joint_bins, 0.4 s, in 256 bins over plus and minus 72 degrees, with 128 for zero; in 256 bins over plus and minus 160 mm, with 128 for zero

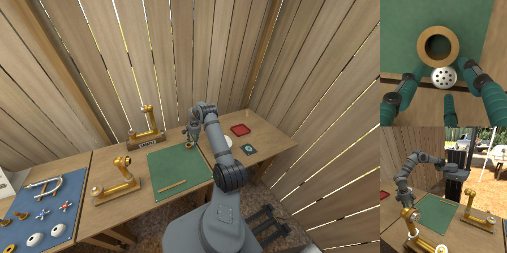R joints 42 -32 61 70 -15 57 17, 640 -177 28, 0 1 -100, 66 75 1, 62. Torso joints 824. Base. Camera 18 134 810, 69 -31 -66, -41 -91 0

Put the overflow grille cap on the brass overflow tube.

127 129 131 126 128 127 128 123 128 128 128 128
